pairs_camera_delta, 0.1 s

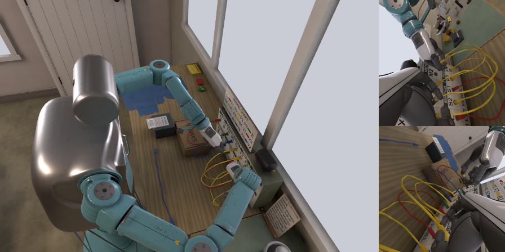R 195 228 1006, 25 60 76, -30 -70 65, 1, tips 17 35 106, 19 58 108, 7 45 62. L 114 98 1063, 22 50 84, -70 -52 49, 7, tips 18 -31 106, 18 -63 107, 6 -44 74. Base. Camera 1800, 3 -68 -73

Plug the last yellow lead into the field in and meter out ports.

R: position x=+21 y=+0 z=+18 rotation rx=+0.1 ry=-0.4 rz=+0.3 grip=-1 thumb thumb_x=+1 thumb_y=+5 thumb_z=-2 index index_x=+1 index_y=-6 index_z=-3 middle middle_x=+0 middle_y=+0 middle_z=+1 | L: position x=-33 y=-9 z=+0 rotation rx=+1.7 ry=-6.2 rz=-7.1 grip=-1 thumb thumb_x=+0 thumb_y=+0 thumb_z=+0 index index_x=+0 index_y=+0 index_z=+0 middle middle_x=+0 middle_y=+0 middle_z=+0 | base forward=+0 left=+0 turn_left=+0.0
